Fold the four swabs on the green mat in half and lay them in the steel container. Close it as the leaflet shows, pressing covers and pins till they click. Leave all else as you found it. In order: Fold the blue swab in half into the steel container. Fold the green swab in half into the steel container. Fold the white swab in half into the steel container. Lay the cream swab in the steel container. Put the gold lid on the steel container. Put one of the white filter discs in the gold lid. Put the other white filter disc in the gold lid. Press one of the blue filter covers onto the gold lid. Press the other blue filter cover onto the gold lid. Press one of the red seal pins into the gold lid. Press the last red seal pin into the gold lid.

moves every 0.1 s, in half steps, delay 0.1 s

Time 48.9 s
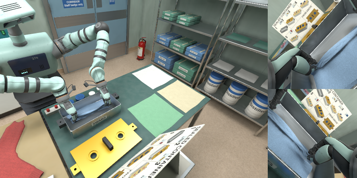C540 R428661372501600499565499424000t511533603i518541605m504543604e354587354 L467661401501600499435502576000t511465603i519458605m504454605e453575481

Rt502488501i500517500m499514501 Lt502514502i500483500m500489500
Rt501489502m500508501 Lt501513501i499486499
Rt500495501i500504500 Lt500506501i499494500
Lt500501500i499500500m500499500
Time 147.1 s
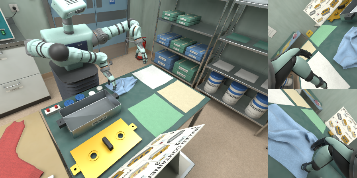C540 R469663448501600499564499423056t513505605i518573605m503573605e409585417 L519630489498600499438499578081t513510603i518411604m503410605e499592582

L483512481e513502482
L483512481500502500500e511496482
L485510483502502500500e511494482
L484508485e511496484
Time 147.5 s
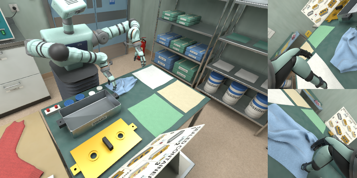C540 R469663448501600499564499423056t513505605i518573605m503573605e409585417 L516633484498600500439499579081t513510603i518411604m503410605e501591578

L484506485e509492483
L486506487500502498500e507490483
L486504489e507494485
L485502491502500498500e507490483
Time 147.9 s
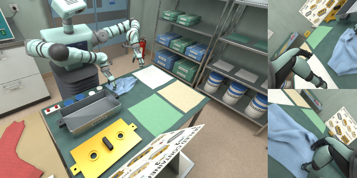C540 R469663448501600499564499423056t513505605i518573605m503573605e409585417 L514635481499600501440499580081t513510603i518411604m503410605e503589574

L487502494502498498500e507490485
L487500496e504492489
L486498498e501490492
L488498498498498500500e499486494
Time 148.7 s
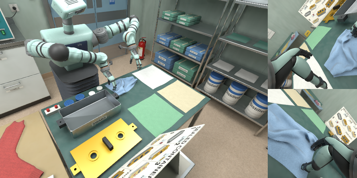C540 R469663448501600499564499423056t513505605i518573605m503573605e409585417 L509637479501600501438500578081t513510603i518411604m503410605e503583571

L487496504498498502500e496492497
L489498504
L491496503500498500500
L491498503500498500500
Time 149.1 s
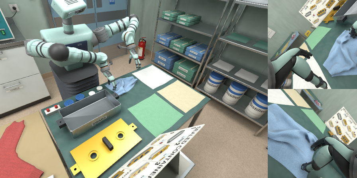C540 R469663448501600499564499423056t513505605i518573605m503573605e409585417 L507637480500600500437500578081t513510603i518411604m503410605e502581572

hold
L494496501
hold
hold
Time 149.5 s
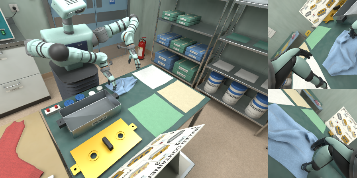C540 R469663448501600499564499423056t513505605i518573605m503573605e409585417 L507637480500600500436500577081t513510603i518411604m503410605e502581572

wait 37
L496504499t500491501i500509501m500505500
L494512499t500485501i500514501m500511500
L494520497t500484501i500515501m500513500
L494528497t499486500i500513500m500513500
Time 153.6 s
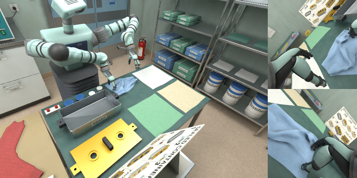C540 R469663448501600499564499423056t513505605i518573605m503573605e409585417 L506638480500600500436500577074t513503604i518418605m503414605e502582571

L494534497498498500500t499494500i500506500m500512500
L493540495t500494500i500505500m500511500
L493544495t500496500i500504500m500505500
L492546497t500498500i500501500m500499500
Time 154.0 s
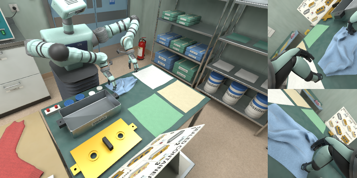C540 R469663448501600499564499423056t513505605i518573605m503573605e409585417 L506647479500600499436500577049t512491604i518430605m504430605e504583568

L492544497t500494500i500504500m500499500
L496542499t500499500i500502500m500502500
L498538500t500497500i500503500m500502500
L498530500t500501500i499500500m500503500
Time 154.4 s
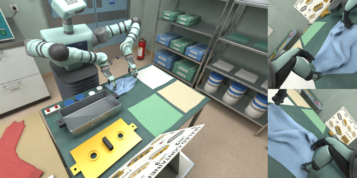C540 R469663448501600499564499423056t513505605i518573605m503573605e409585417 L505657478500600499436500577042t513487604i518433605m504431605e507586564

L496520499t500501500i500499500
L496514501i500499500m500501500
hold
hold
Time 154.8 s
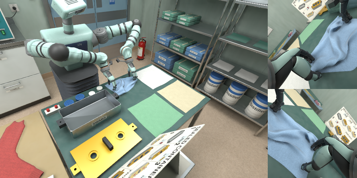C540 R469663448501600499564499423056t513505605i518573605m503573605e409585417 L505663478500600499436501577041t513487604i518433605m504433605e508588562

L498496500
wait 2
Lt500497500i500503500m500503500
Lt500495500i500505500m500505500
hold
Lt500496500i500505500m500505500
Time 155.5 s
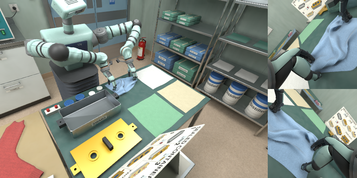C540 R469663448501600499564499423056t513505605i518573605m503573605e409585417 L505664478500600499436501577038t513486604i518435605m504435605e509588562

Lt500496500i500505500m500505500
Lt500496500i500505500m500505500
Lt500496500i500505500m500505500
Lt500496500i500505500m500505500
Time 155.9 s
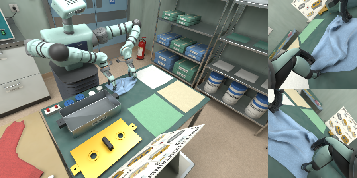C540 R469663448501600499564499423056t513505605i518573605m503573605e409585417 L505664478500600499436501577027t513481604i518441605m504441605e509588562

Lt500496500i500505500m500505500
Lt500496500i500505500m500505500
Lt500496500i500505500m500505500
Lt500496500i500505500m500505500
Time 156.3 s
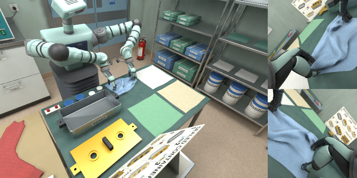C540 R469663448501600499564499423056t513505605i518573605m503573605e409585417 L505664478500600499436501577017t513477605i518447605m504447605e509588562

Lt500495500i500506500m500505500
Lt500495500i500506500m500505500
Lt500495500i500506500m500505500
Lt500495500i500507499m500505500
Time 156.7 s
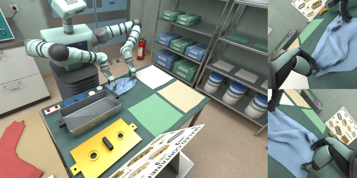C540 R469663448501600499564499423056t513505605i518573605m503573605e409585417 L505664478500600499436501577007t513472605i518452606m504453605e509588562

Lt500494500i500507499m500505500
Lt500494500i500507498m500505500
Lt500493499m500505499
Li499504499m500502499
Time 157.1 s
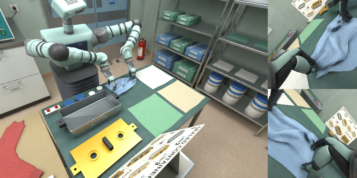C540 R469663448501600499564499423056t513505605i518573605m503573605e409585417 L505664478500600499436501577000t513470606i518457606m504457606e509588562

Lt501487496i499507497m500505497
Lt502482494i498511496m500506497
Lt502481493i498512495m501507497
hold
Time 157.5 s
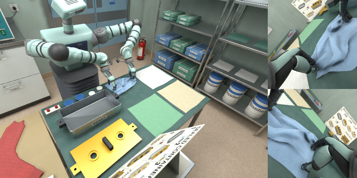C540 R469663448501600499564499423056t513505605i518573605m503573605e409585417 L505664478500600499436501577000t512469606i517458606m503459606e509588562

Lm501506497
hold
Li502512495
R498500502
R498506502
R498510500
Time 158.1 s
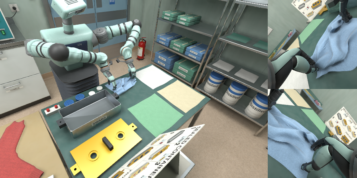C540 R469663448501600499564499423056t513505605i518573605m503573605e409585417 L505664478500600499436501577000t512469605i516458605m503459606e509588562

hold
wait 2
R496500501
R496502501
hold
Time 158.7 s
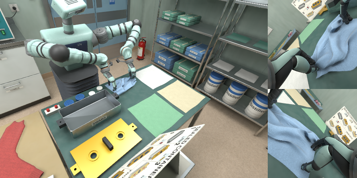C540 R469665448501600499564499423056t513506604i518573605m503573605e410586417 L505664478500600499436501577000t513469605i517458605m503460606e509588562

hold
R498502500
hold
Rm500500501
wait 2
Rt500505500i500496500m500495500
hold
Ri500496500
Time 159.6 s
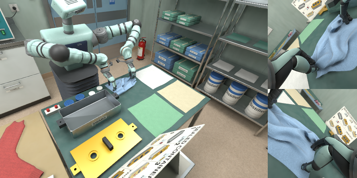C540 R470665448501600499564499423055t513505604i518572605m503573605e410586417 L505664478500600499436501577000t513468605i517458605m503460606e509588562

Rt500505500i500495500m500495500
R496500499i500495500
Rt500501500i500495500m500498500
Ri500495500m500501500
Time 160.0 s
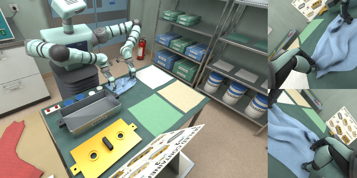C540 R470665448501600499564499423049t513507604i518566606m503571605e410586417 L505664478500600499436501577000t513469605i517458605m503460606e509588562

Ri500494500m500501500
hold
Ri500494500
R498502502i500493500
hold
R496502501t500505500i500495499m500499500
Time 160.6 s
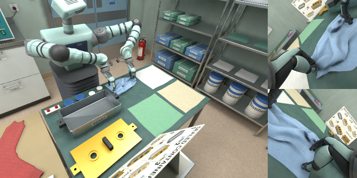C540 R470665448501600499564499423048t513506604i517562606m503572605e410586417 L505664478500600499436501577000t513469605i517458605m503460606e509588562

Rt500511500i500491498m500496500
R496500501t501518498i500487496m500493499
Rt501519498i500487497
Rt501517497i500491498m500493499
R498500500t501511498i500493499m500493500
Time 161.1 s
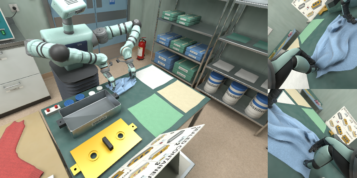C540 R469665448501600499564499423027t513519604i518551603m503567605e410586417 L505664478500600499436501577000t513468605i517458605m503460606e509588562

Rt500508498i500494499m500493499
Rt500506499i500494499m500492499
Rt500505499i499495499m500493499
Rt500504499i499496499m500494499
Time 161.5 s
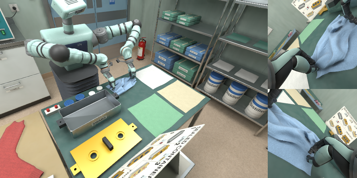C540 R469665448501600499564499423009t514530601i518543602m503561604e410586417 L505664478500600499436501577000t513468605i517458605m503460606e509588562

Rt500506499i499495499m500495500
Ri500494499m500495500
Rt501507498
Rt501508498i500492498m500496500
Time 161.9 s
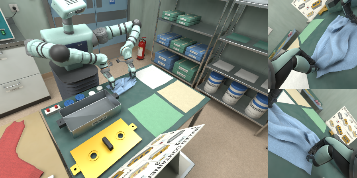C540 R469665448501600499564499423006t513531602i517543603m503555604e410586417 L505664478500600499436501577000t513468605i517458605m503460606e509588562

Rt501509497i500492497m500496499
Rt501510497i499491497
Ri499491497m500497500
hold
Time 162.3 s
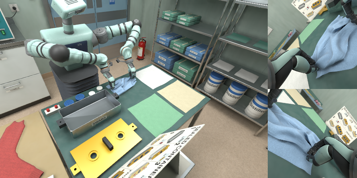C540 R469665448501600499564499423004t513530603i518542604m503551603e410586417 L505664478500600499436501577000t513468605i517458605m503460606e509588562

Rt501512496i499490496m500498500
Ri499489496m500497500
Rt502513496
R496496499 L498494500
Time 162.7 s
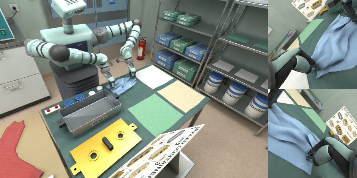C540 R470665448501600499564499423003t512530603i515541605m503549604e410586417 L505664478500600499436501577000t513468605i517458605m503460606e509588562

R496492499t503514495i502488495m500498499 L498490500
R496486499t503515495m500498499 L498486502
R496482501 L498484502
R496478501 L498480502
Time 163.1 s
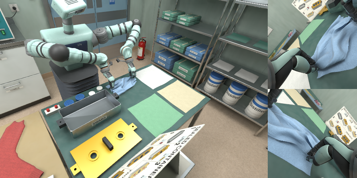C540 R469663448501600499564499423002t513529604i517541605m503547603e409585417 L505662478500600499436500577000t513468605i517458605m503460606e508588563

R496474499m500499500 L500476502
R496474499t501515495 L500474500
R496474499 L498476500
R496474499i498488494m500499500 L498476502
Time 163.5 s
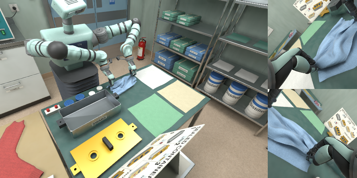C540 R469659448501600499564499423001t513530604i518541605m503546603e408582417 L505658479500600499436501577000t513468605i517458605m503460606e507586565

R496474499t502515495i498487494 L500476502
R496478499 L500478500
R498482500502502500500t502514495 L498482500
R498484500m500498499 L498486502
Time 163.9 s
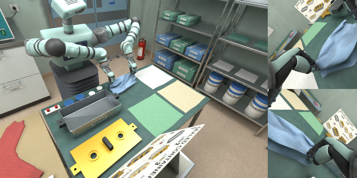C540 R469654448501600499564499423000t512532604i519541605m503546604e407579416 L506654479500600499436501577000t513468605i517458605m503460606e506585566

R498488500 L498488502
Rt503514495
L498496500
hold
